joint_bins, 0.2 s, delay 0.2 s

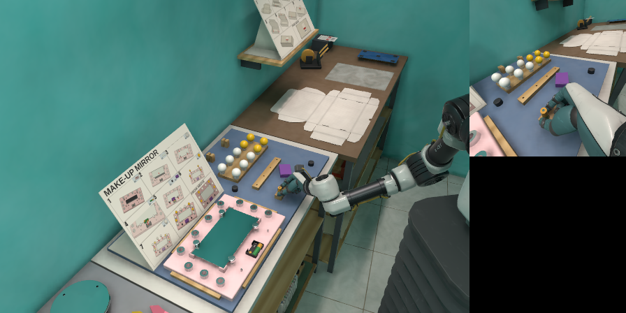R joints -17 29 85 -32 -55 153, 352 -546 48, 68 -21 -71, -30 -95 0, 3, tips 15 34 125, 16 59 127, 7 44 74, -10 40 66, -21 39 59. Torso joints 455. Base. Camera 630 515 1024, -8 -80 -60, -99 13 -3

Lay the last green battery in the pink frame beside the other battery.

125 132 137 134 122 125 0 129 133 126 129 123 126 128 128 127 128 128 127 128 128 127 128 128 128 128
